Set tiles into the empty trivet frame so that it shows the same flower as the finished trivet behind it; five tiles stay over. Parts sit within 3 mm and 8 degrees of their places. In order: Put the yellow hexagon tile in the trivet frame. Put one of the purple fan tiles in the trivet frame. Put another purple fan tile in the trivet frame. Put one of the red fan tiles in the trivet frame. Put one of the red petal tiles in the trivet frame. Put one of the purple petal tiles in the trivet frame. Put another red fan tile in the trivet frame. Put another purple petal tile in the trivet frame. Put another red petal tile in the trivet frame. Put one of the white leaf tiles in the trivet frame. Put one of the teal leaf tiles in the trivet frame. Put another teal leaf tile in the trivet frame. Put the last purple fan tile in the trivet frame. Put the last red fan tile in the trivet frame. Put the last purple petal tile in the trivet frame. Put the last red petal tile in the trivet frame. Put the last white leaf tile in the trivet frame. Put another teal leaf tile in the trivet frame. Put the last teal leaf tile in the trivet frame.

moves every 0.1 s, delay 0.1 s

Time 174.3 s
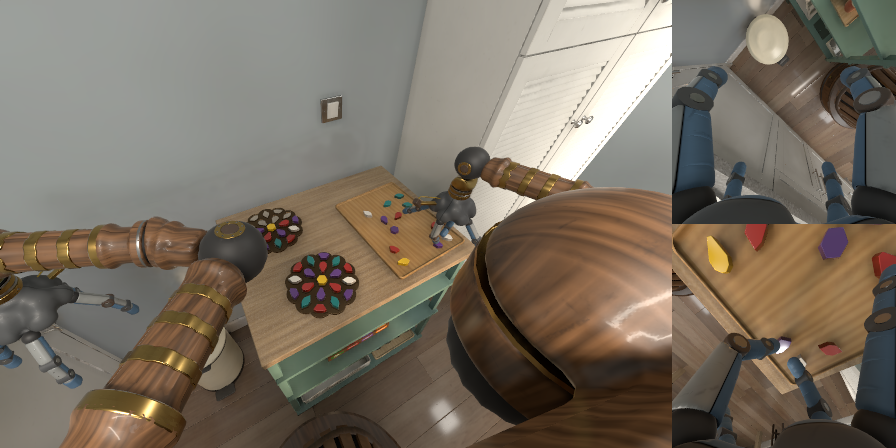C546 R587665393500600499575500566024t500478678i645500659m499522679r354500657e648579309 L353648307500600500585500553196t500610679i610500679m500390679r390500679e455588316 E468546

Re500498501
R500499498501500500500
hold
R499499498500500500500
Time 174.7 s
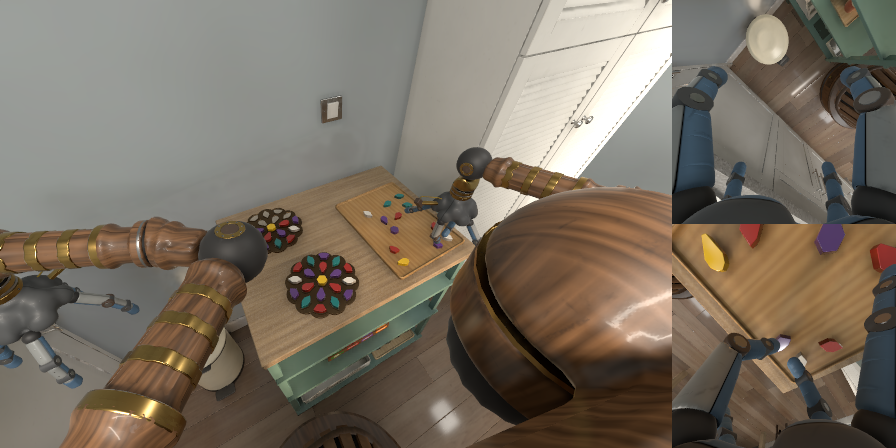C546 R587665393500600500575500566024t500478678i645500659m499522679r354500657e648579308 L353648307500600500585500553196t500610679i610500679m500390679r390500679e455588316 E468546

R499500499
R498505497500501500500
R496511495e499505502
R497512495
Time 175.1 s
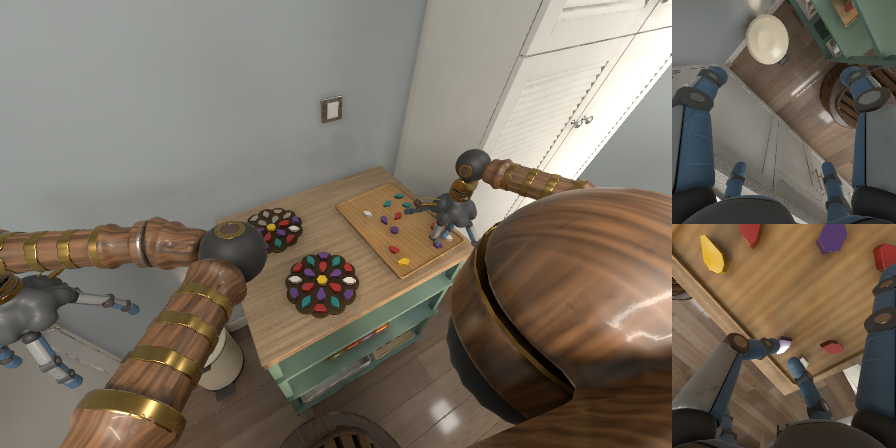C546 R586667392500600500576500565024t500478678i645500659m499522679r354500657e648580309 L353648307500600500585500553196t500610679i610500679m500390679r390500679e455588316 E468546

R499511497
R500507499
R499503499
hold
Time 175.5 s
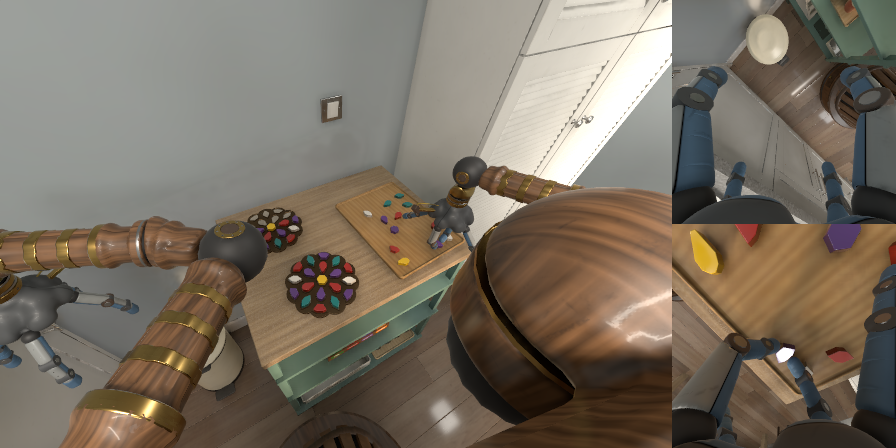C546 R586671392500600500576500565024t500478678i645500659m499522679r354500657e647581309 L353648307500600500585500553196t500610679i610500679m500390679r390500679e455588316 E468546

hold
R500499498
hold
R500499499t500502501m501497500
Rt500504501m501495500
Rt500505500m500494500
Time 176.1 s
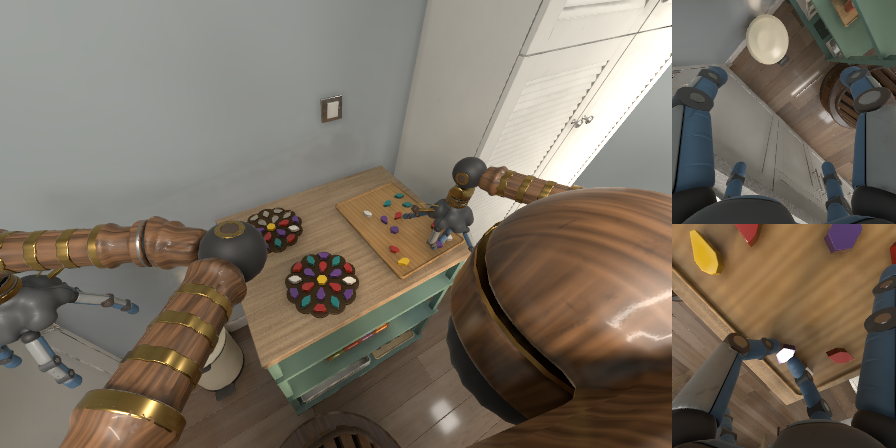C546 R586671392500600500576500565022t500479679i645500659m500521679r354500657e647582309 L353648307500600500585500553196t500610679i610500679m500390679r390500679e455588316 E468546

Rt500506499m500494499
Rt500502498i501500499m500497498r502500502
Ri499500500r503500503
R500498499i499500501
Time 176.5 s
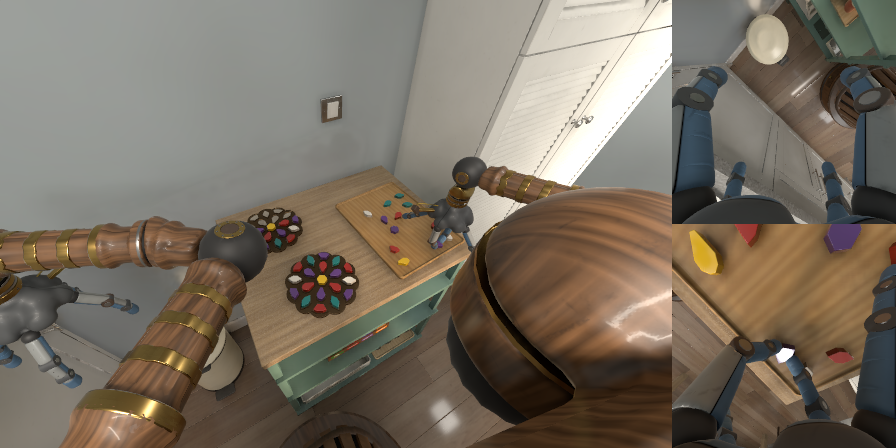C546 R586671392500600500576500565018t500481679i644500659m500519680r354500658e647582309 L353648307500600500585500553196t500610679i610500679m500390679r390500679e455588316 E468546

R500491499t500502499i499500500
R499484499
R494482499500499500500
R487483501500496500500i498500502r501500501e497490511
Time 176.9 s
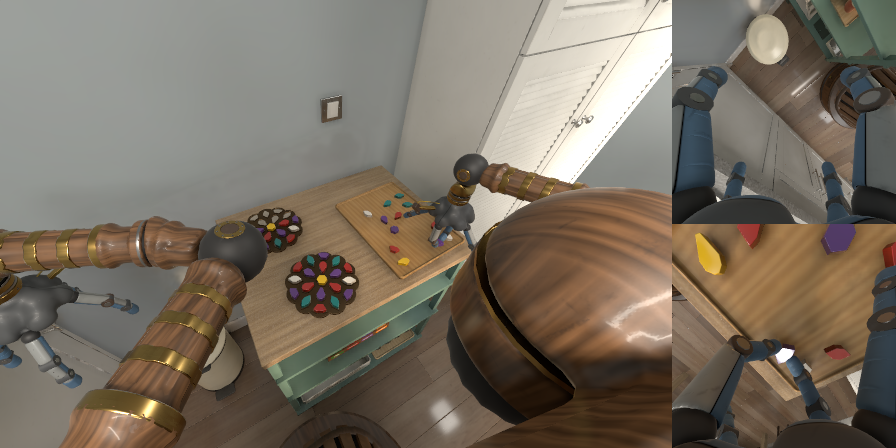C546 R586667392500600500576500565018t500481679i641500661m500519679r357500660e647579309 L353648307500600500585500553196t500610679i610500679m500390679r390500679e455588316 E468546

R477487503500492500500e492492521
R466492506500489500500e488496529
R457496508500487500500
R451498509500485500500
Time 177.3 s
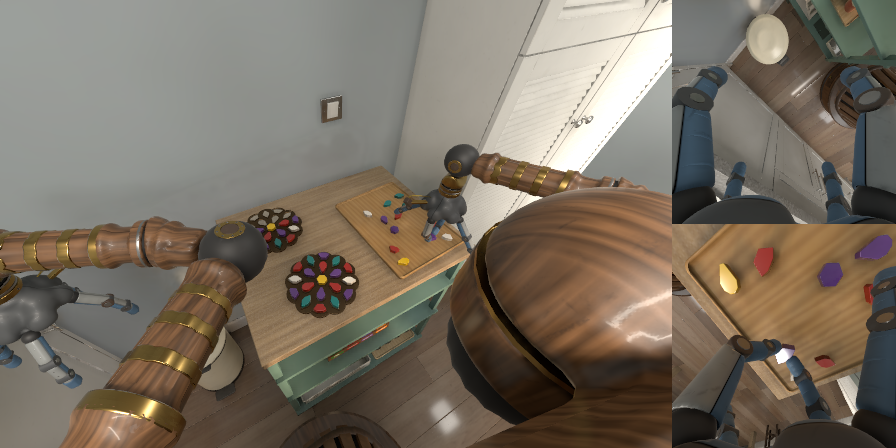C546 R574662394500600500567500575018t500481679i640500663m500519679r358500661e643576320 L353648307500600500585500553196t500610679i610500679m500390679r390500679e455588316 E468546

R449499509500484500500
R449499509500484500500e474503541
R449498509501484501500e470501541
R449499509501484501500e468501540
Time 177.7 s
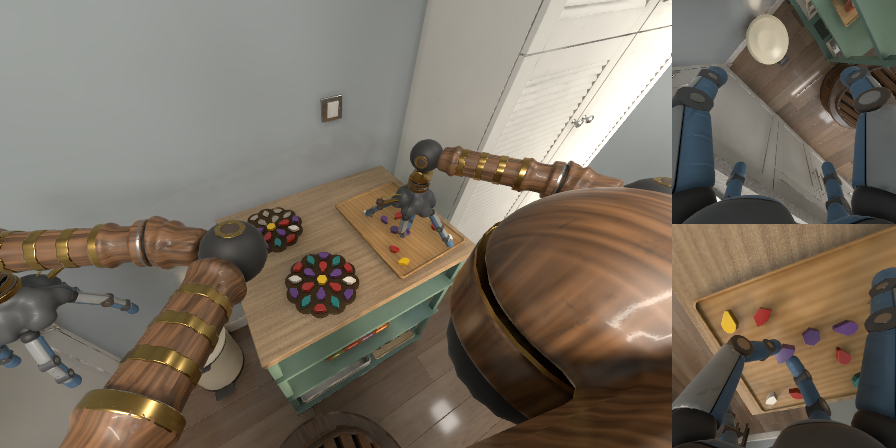C546 R552662399500600499547500588018t500481679i639500663m500519679r358500661e632577337 L353648307500600500585500553196t500610679i610500679m500390679r390500679e455588316 E468546

R449499509500484501500
R449499510500484500500
R449498510501484500500
R449499509501484501500e460501534
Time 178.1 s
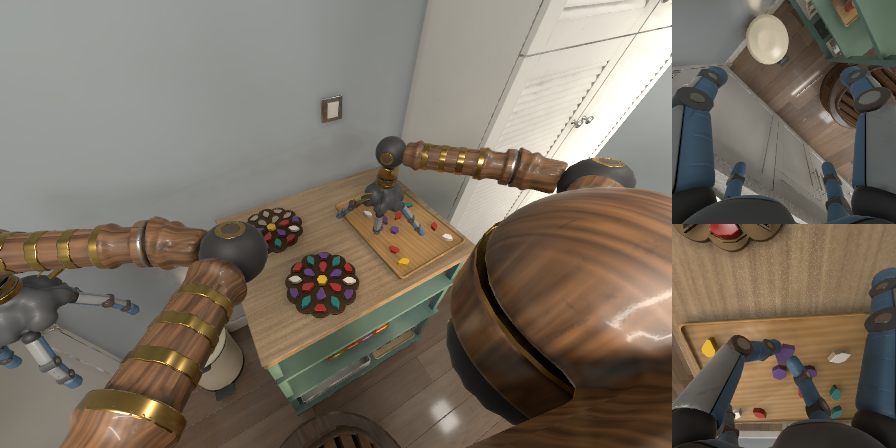C546 R530663404500600499524501597018t500481679i639500663m500519679r358500661e617579354 L353648307500600500585500553196t500610679i610500679m500390679r390500679e456588316 E468546

R449498508501484501500
R449498509501484500500
R449499509500484500500
R449499509500484501500e453502526
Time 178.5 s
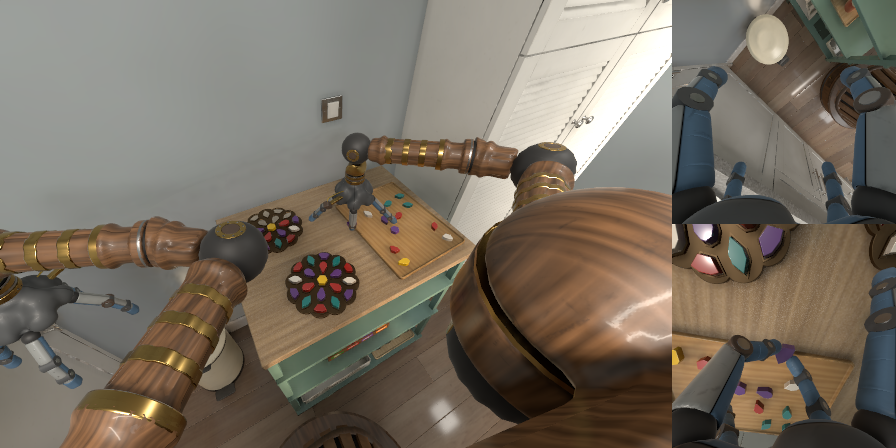C546 R507662408500600500499501600018t500481679i639500663m500519679r358500661e599579367 L353648307500600500585500553196t500610679i610500679m500390679r390500679e456588316 E468546

R449499509501484501500e454499523
R449498509501484501500
R449498509501484501500
R449499509501484500500
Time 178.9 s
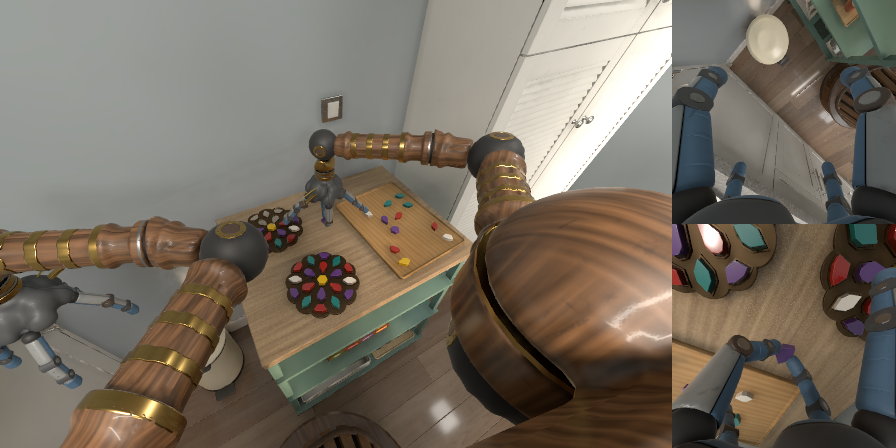C546 R485662413500600499474501597018t500481679i639500663m500519679r358500661e579579376 L353648307500600500585500553196t500610679i610500679m500390679r390500679e456588316 E468546

R449499509501484500500e447500514
R449499509501484501500e448500511
R449498509501484501500e448501508
R450498509501484501500e445502506
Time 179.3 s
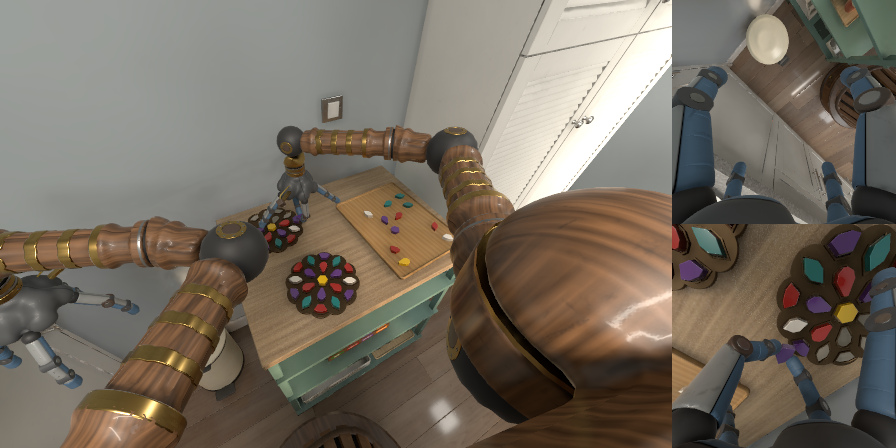C546 R463663418500600499451501587018t500481679i639500663m500519679r358500661e557579381 L354648306500600500585500553196t500610679i610500679m500390679r390500679e457588316 E468546

R450498509501484500500e443501503
R449500509501484500500e442504499
R449503509501484501500e442504496
R451507509501484501500
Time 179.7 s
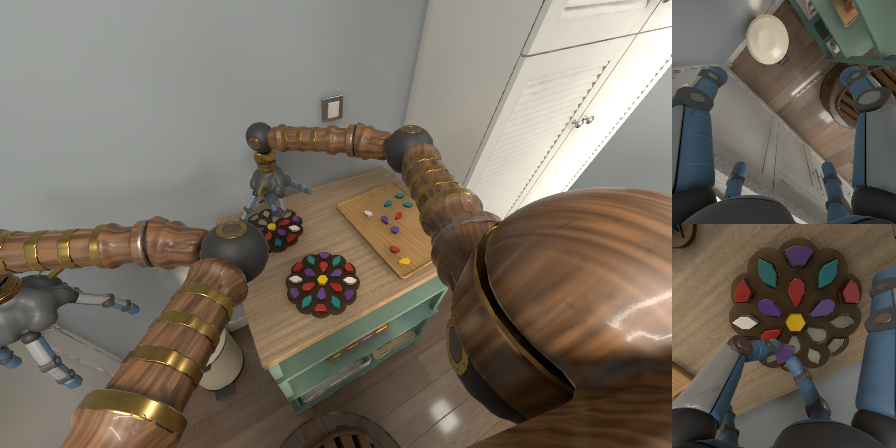C546 R440663422501600498431502572018t500481679i639500663m500519679r358500661e532579381 L354648306500600500585500553196t500610679i610500679m500390679r390500679e457588316 E468546

R458507508502486501500
R467506506502490501500
R481503503502494501500
R492501501
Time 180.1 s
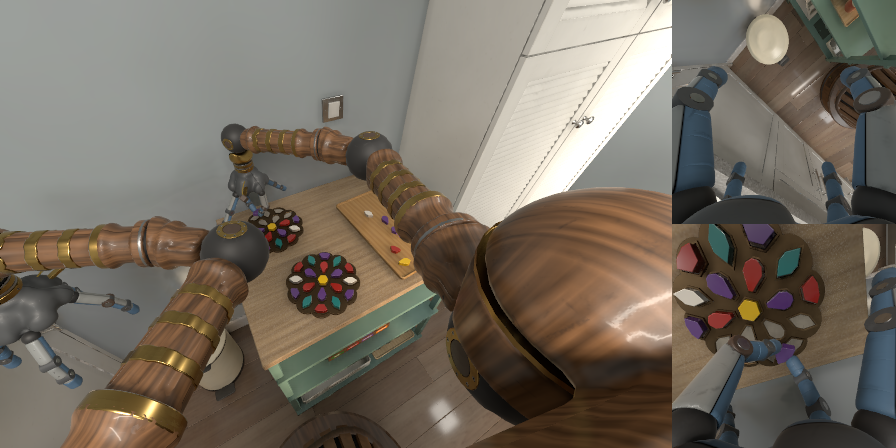C546 R424666426500600499419501558018t500481679i639500663m500519679r358500661e515581378 L354648306500600500585500553196t500610679i610500679m500390679r390500679e458588316 E468546

R498499500501500500500
R500499499
hold
hold
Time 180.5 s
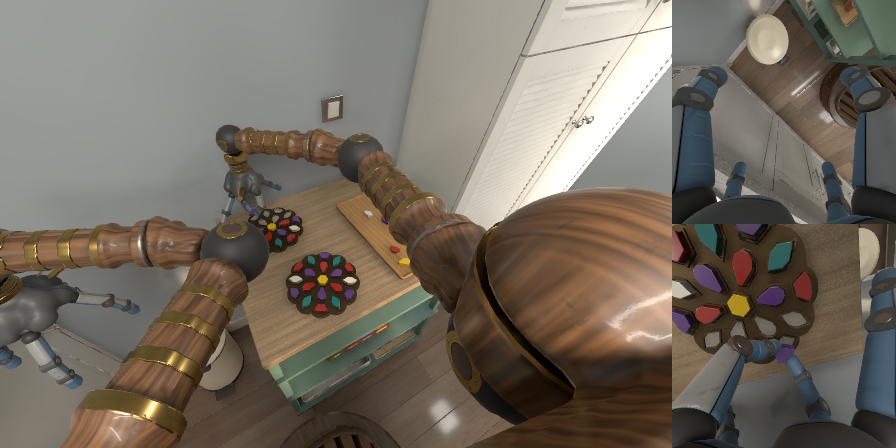C546 R422666426500600500418500557018t500481679i639500663m500519679r358500661e514581377 L354648306500600500585500553196t500610679i610500679m500390679r390500679e457588316 E468546

R499502497
R499506495
R499507496
R500505498
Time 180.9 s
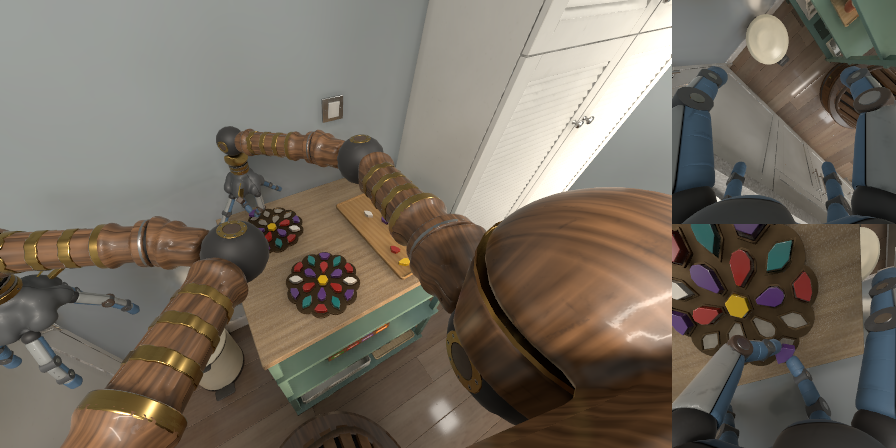C546 R422668426500600500418500558018t500481679i639500663m500519679r358500661e514583377 L354648306500600500585500553196t500610679i610500679m500390679r390500679e457588316 E468546

R500503498
hold
R500500498
hold
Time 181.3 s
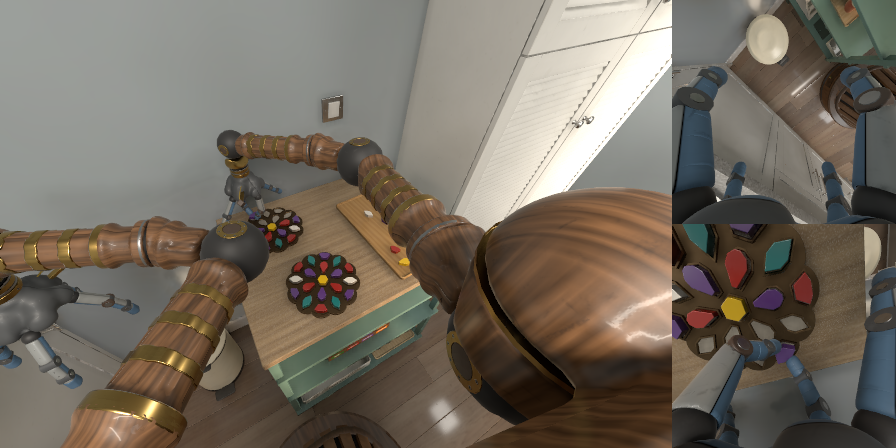C546 R422670426500600500418500558018t500481679i639500663m500519679r358500661e514583377 L354648306500600500585500553196t500610679i610500679m500390679r390500679e457588316 E468546

hold
hold
R501499499500501500500
hold
R500501498
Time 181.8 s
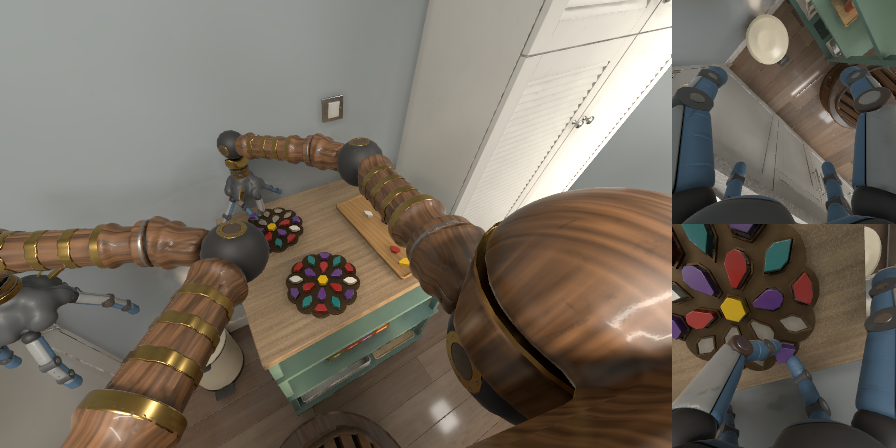C546 R422670426500600500419500558018t500481679i639500663m500519679r358500661e514584377 L354648306500600500585500553196t500610679i610500679m500390679r390500679e457588316 E468546

R500502498
hold
hold
hold
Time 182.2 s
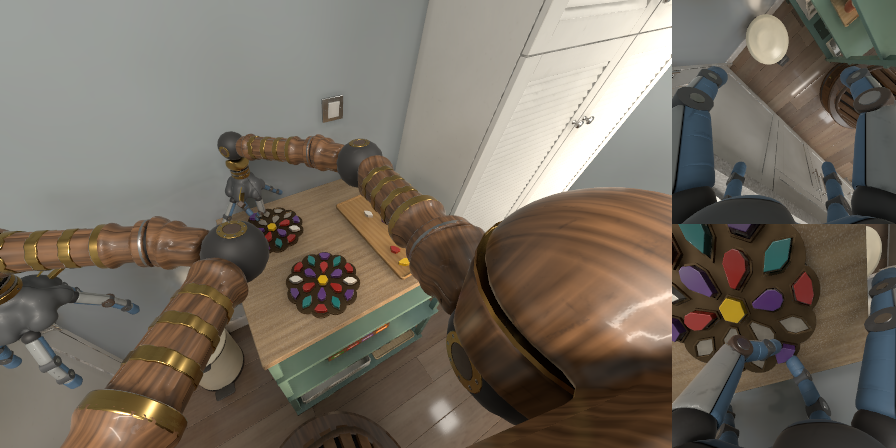C546 R422671426500600499419500558018t500481679i639500663m500519679r358500661e514584377 L354648306500600500585500553196t500610679i610500679m500390679r390500679e457588316 E468546

Rt500501500m500498499
Rt500501500m500499500
Rt500499500m500501500
Rt500498500m500502500
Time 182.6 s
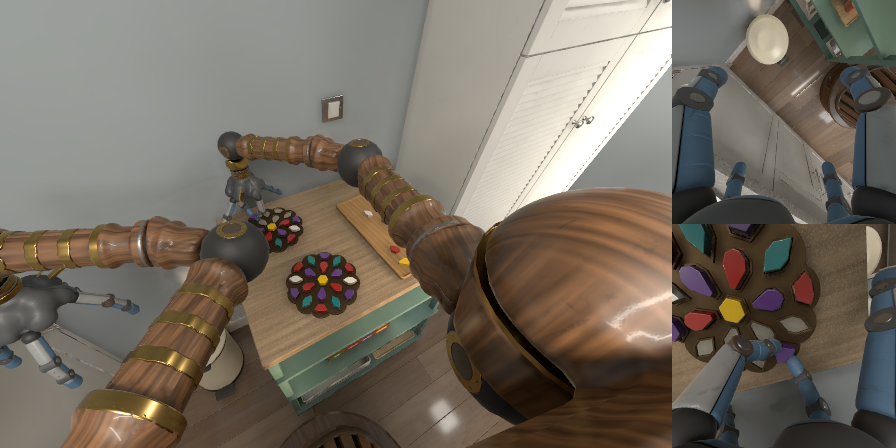C546 R422671426500600499419500558019t500481679i639500663m500519680r358500661e514584377 L354648306500600500585500553196t500610679i610500679m500390679r390500679e457588316 E468546

Rt500497500m500503500
Rt500497500
Rt500497500
hold
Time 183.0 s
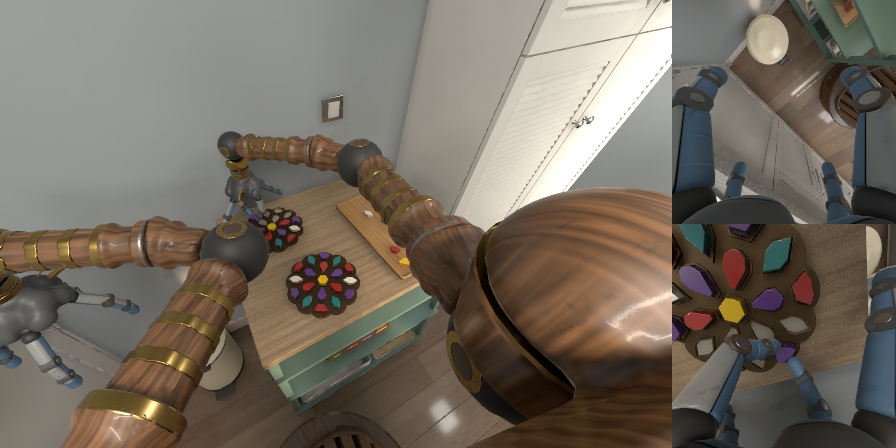C546 R422671426500600500419500558023t500479678i639500663m500522680r358500661e514584377 L354648306500600500585500553196t500610679i610500679m500390679r390500679e457588316 E468546

Rt500497501
Rt500497501
R500494498
R500485498e495492500
R500479499t500501500i502500498m500500499r499500499e497488500
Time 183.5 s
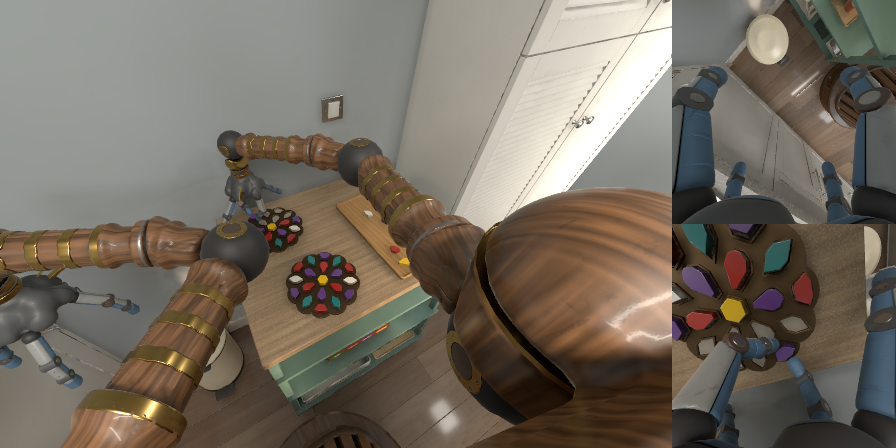C546 R422668425500600500419500558027t500476679i639500663m500522680r358500661e514582377 L354648306500600500585500553196t500610679i610500679m500390679r390500679e457588316 E468546

R500478498t500502500i504500496r498500498
R500483498i505500495r497500497
R500490499i505500496r496500496
R500496499r495500496
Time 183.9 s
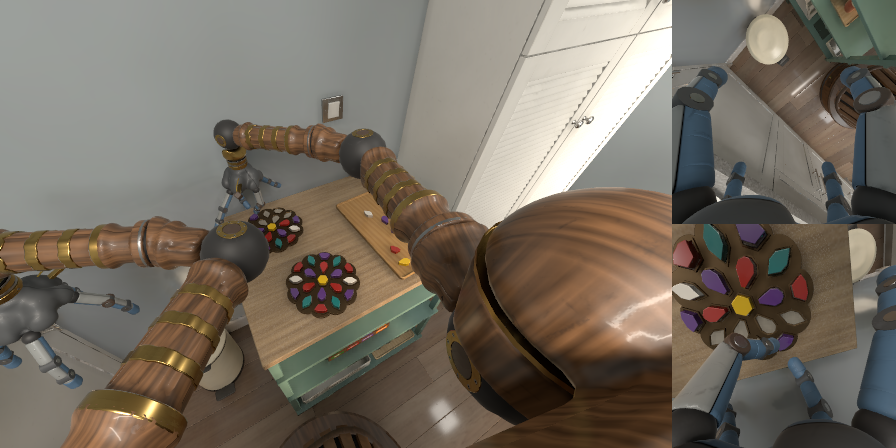C546 R422661426500600500419500558024t500478679i644500659m500522679r358500661e515578378 L354648306500600500585500553196t500610679i610500679m500390679r390500679e457588316 E468546

Ri502500499
hold
hold
Rt500491500i504500496m500506500r496500496
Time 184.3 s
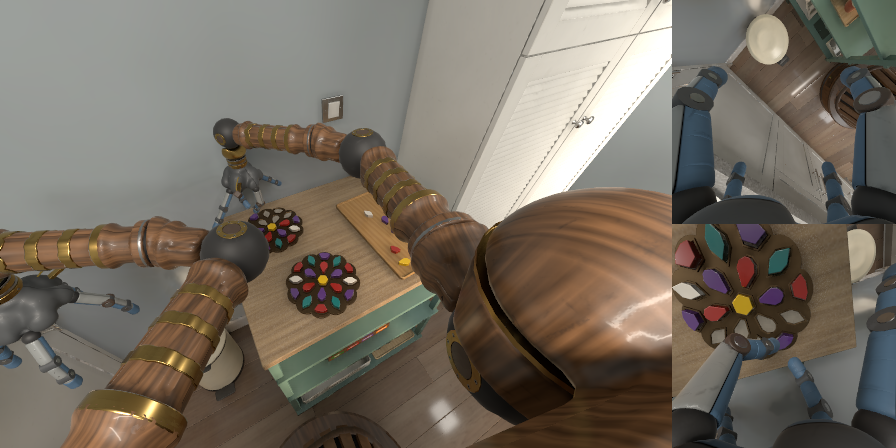C546 R422661426500600499419500558025t500478679i646500658m500522679r354500658e515578378 L354648306500600500585500553196t500610679i610500679m500390679r390500679e457588316 E468546

Ri504500496r512500510
R500499498t500491500i504500496m500506500r512500510
Rt500496500i504500496m500507500
Ri504500496m500505500r512500509
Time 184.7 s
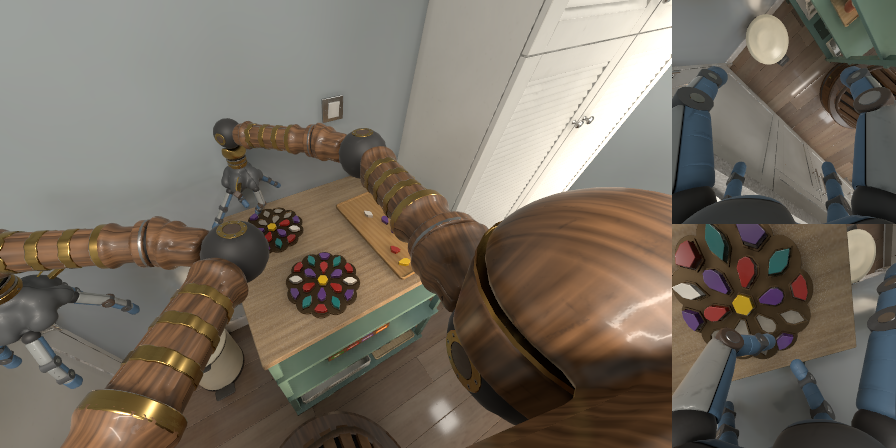C546 R422661426500600499419500558041t500468679i648500656m500529679r364500666e515578378 L354648306500600500585500553196t500610679i610500679m500390679r390500679e457588316 E468546

Ri504500496r513500508
Ri504500496r513500508
Rr513500508
Rr513500507
